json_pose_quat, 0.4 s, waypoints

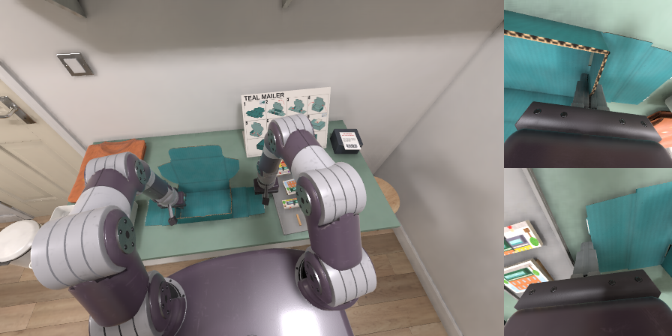R 425 -143 20, 0 0 -100, 6 100 0, 0. L 450 223 18, 24 -1 -97, 6 100 0, 6. Base. Head -10 54. Camera 11 -14 839, 57 -10 -81, -17 -98 0
{"right": {"position": [0.425, -0.143, 0.020], "rotation": [0.002, -0.028, -1.000, 0.001], "gripper": 0.000}, "left": {"position": [0.450, 0.223, 0.018], "rotation": [0.119, 0.032, 0.992, -0.002], "gripper": 0.006}, "base": [0.000, 0.000, 0.000], "head": [-0.173, 0.950]}

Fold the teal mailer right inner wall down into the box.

{"right": {"position": [0.427, -0.128, 0.049], "rotation": [0.000, -0.028, -1.000, -0.001]}, "left": {"position": [0.451, 0.223, 0.011], "rotation": [0.118, 0.032, 0.992, -0.001], "gripper": 0.001}}
